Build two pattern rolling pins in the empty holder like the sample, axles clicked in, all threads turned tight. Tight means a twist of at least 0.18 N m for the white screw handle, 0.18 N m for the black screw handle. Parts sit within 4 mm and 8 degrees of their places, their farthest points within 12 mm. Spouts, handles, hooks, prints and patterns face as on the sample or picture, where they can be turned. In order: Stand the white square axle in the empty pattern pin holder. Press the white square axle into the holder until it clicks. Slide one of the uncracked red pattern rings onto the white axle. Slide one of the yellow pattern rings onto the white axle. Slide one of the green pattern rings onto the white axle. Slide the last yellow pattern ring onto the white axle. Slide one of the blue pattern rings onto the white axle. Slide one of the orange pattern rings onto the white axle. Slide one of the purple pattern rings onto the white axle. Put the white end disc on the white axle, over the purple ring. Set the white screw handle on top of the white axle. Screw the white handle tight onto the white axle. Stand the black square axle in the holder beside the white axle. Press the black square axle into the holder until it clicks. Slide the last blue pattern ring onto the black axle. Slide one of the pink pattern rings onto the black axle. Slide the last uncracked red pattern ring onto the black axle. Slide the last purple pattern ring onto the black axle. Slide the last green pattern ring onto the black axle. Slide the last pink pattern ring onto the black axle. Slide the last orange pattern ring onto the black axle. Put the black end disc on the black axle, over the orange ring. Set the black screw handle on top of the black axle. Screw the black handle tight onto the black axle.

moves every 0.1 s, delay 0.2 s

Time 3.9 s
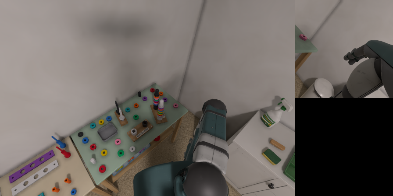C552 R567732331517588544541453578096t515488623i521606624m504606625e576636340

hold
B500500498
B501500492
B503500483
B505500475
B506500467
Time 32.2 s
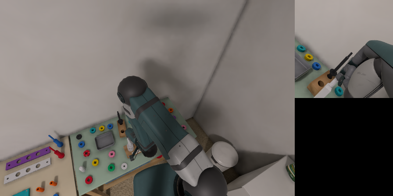C552 R472713341472593524447464577000t521544581i517549625m506543575e489590328

hold
hold
R500514500
R500515500
R501516500
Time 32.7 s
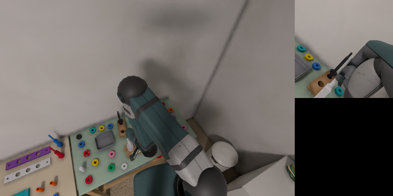C552 R471713341472593524447464577000t521544581i517548625m506543575e489590328

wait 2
R500508500
R500500500
R500489501
R500480500
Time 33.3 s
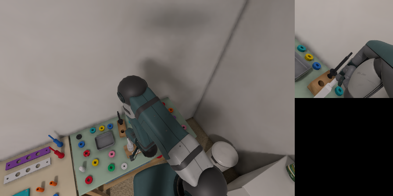C552 R472713341473593523446465577000t521544581i517548625m506543575e490588326

R501482499i500501500
R501490500
hold
hold
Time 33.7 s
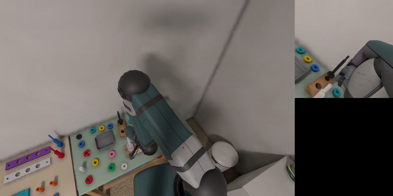C552 R472706341473594523446466577000t521544580i518546624m506543575e492581324

hold
hold
R494502496499498500500
R487505491498496500500
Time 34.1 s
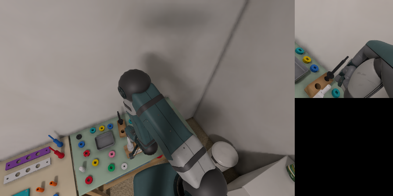C552 R472706340473594523446466577000t521544580i518545624m506543575e492581324

R479509484497494499500
R473511479495492499500
R476509482496494499500
R483506488497496500500
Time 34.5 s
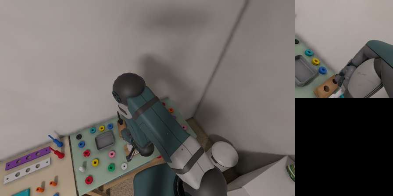C552 R464710334473595516439470574000t521544580i518545624m506543575e486582319

R491503493498498500500
R497501497
hold
hold
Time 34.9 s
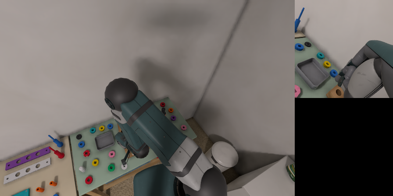C552 R459711331473595512437473572000t521544580i518545624m506543575e483582316

hold
Rt500501502i499505502
Rt499500515i497519505
Rt497484537i497540505
Rt495455541i498549500
Rt495446526i500541496
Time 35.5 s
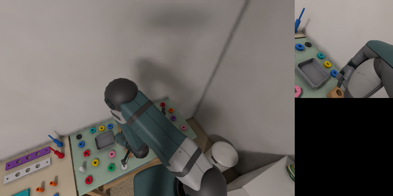C552 R459711330473595512437473572000t520543598i515564628m506543575e483582316

Rt498460507
Rt499481497
hold
hold
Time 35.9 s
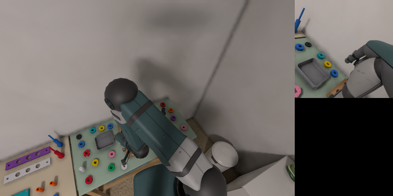C552 R459711330473595512437473572068t516491624i515603625m506543575e483582316

hold
hold
hold
R495504497500498500500t500508502i500495501
R489509492499497499500t500518502i500487501
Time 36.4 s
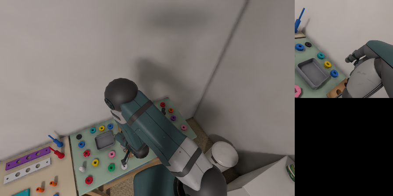C552 R459711330473595512437473572071t515488623i515603624m506543575e483582316

R481517485497495499500
R472524479495493498500t500512500i500493499
R466529474495492497500t500510500i500493499
R462531472495491497500t500505500i500491500
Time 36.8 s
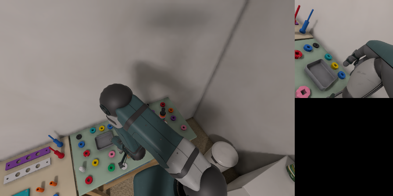C552 R451719324474596506431477568046t515505625i515590626m506543575e477588312

R462532471495491497500t500504500i500496500
R462532470494492497500t500499500
R461531470494493497500t500504500i500496500m500500499
R461531470495493497500t500502500i500497500
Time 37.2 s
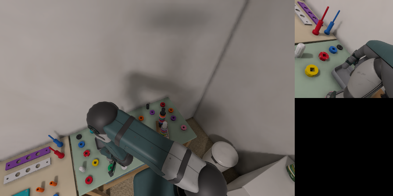C552 R435733312479598495421486560038t515511625i515584626m506543575e467598302

R462531470496493496500i500497500
R462531471496494496500t500499500
R464530472496495497500t500500499i500501500
R468526475497495497500m500500501
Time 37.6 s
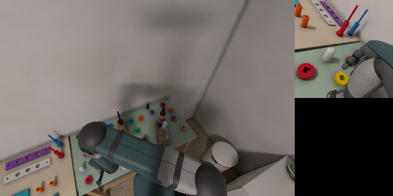C552 R418747298485598486415495552034t515513625i515580626m506543574e461610291

R477518482498497497500
R486511489498498499500
R494505495499499500500t500500501
hold
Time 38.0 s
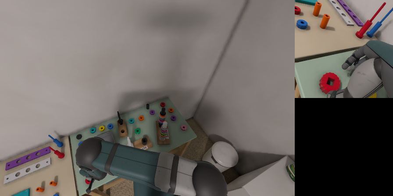C552 R408756290490598482412500548035t515513624i515581626m506543575e458619285

Ri500499500
hold
R500500500499501500500
R500504500497504502500
R501509501495507504500
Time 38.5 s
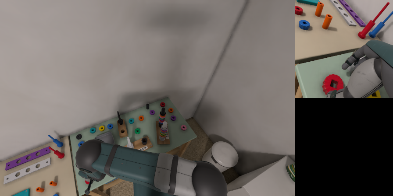C552 R408756290490598482412500548034t515513625i515581626m506543575e458619284

R502516502495508504500
R502520501495507503500
R501514501
R500506501
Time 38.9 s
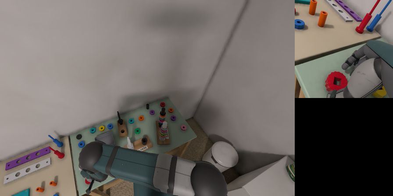C552 R408763290483596476418500557034t515513625i515581626m506543575e459627285

hold
hold
R500500500t500504500i500495500
hold
Rt500504500i500495500
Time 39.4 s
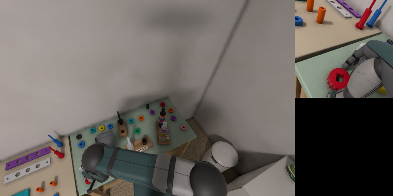C552 R408764290483595476419500558034t515513625i515580626m506543575e459629285

Rt500504500i500495500
Rt500505500
Rt500502499i500498499
Rt500505499i500494499m500500498
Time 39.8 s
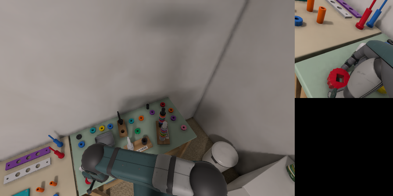C552 R408764290483595476418500558028t515517625i515575626m506543575e459629285

Rt500509498i501490498m500500497
Rt500510498i501489498m500500497
Rt500511498i501489498m500500497
Rm500500497
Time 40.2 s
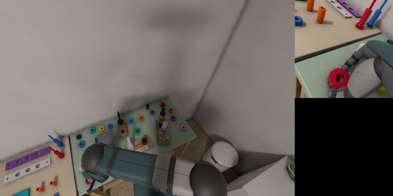C552 R408764290483595476418500558026t515518624i515574625m506544572e459629285

Rt501511499m500500497
Rm500500497
R500500500499501500500
R501500500497504502500m500500497
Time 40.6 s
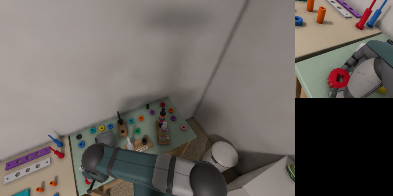C552 R408764290483595476418500558026t515518624i515573625m506544568e459629285

R502500501495507505500
R502500501493510506500m500500497
R502501501493510506500
R502501500495506504500
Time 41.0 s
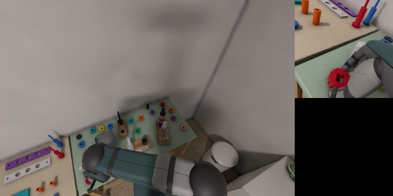C552 R408764290473592470426500567026t515518624i515574625m506544565e460630285

R501500500498503502500t500511498m500501498
hold
Rt500508499i501492499m500501499
Rt500503500i500497500m500500501
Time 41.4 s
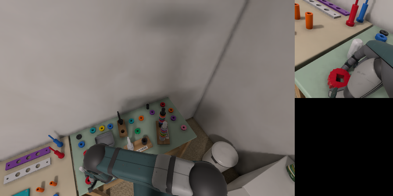C552 R408764290469590468429500570026t515518624i515574625m506544563e460631285

Rt500499500i500501500m500499501
Rt500497500i500503500m500499501
Rt500496500i500504500
hold
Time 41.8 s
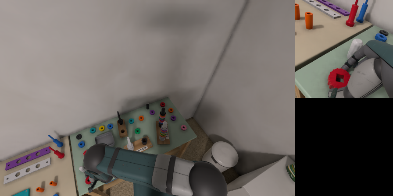C552 R408764290469590468429500570029t515516625i515576625m506544564e460631285

Ri500502500m500500504
R500500500i500502500m500500506
Rt500506500i500495500m500500510
Rm500500507
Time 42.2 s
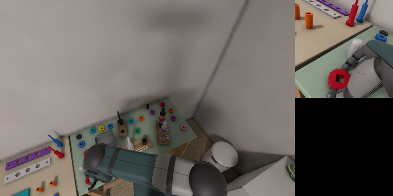C552 R408764290469590468429500570033t515513625i515579625m506544567e460632285

hold
Rt500501500i501499500
Rt500504499i501495499m500500499
Rt500509499i501491499m500500497
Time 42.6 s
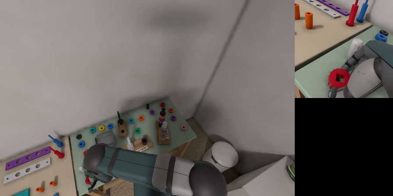C552 R408764290469590469429500570027t515517625i515575625m506543574e460632285

R500499500t501511498i501489498
R500493500m500500497
R501485501t501511498i501489498m500500497
R506474505500501500500m500500497
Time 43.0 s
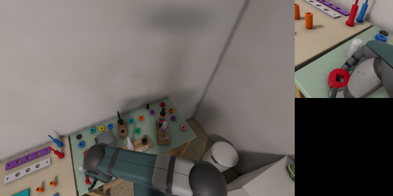C552 R408763290469590469429500570025t515518624i515574625m506543571e460630285

R514465510500503500500m500500497
R524464517500505500500
R532467524500507500500m500500497
R536469528500509500500
